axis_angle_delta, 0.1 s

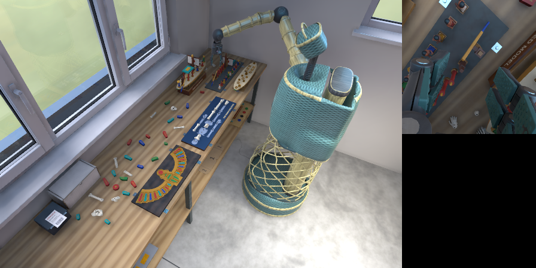R 748 -283 187, 0 1 -100, 93 36 0, 60. Base. Camera 42 1448 1348, 29 -61 -73, -90 -44 1

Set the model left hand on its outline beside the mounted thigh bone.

position: 2.6 -4.7 0.9; rotation: -0.21 0.00 0.98 3.0
base: 0.0 0.0 0.0
